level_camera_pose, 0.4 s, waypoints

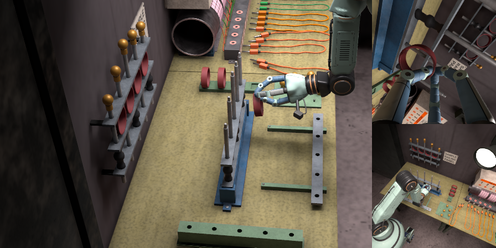R 130 1134 1533, -95 26 17, -26 -96 5, 0, tips 0 -10 147, 6 5 144, -5 5 145. Base. Camera 1319, -5 63 78, 100 8 0
R532783633405526517474404505000t500500500i500500500m500500500 B500500500

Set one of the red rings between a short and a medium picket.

R523776599403515517485401503000t500513493i490493493m512491492
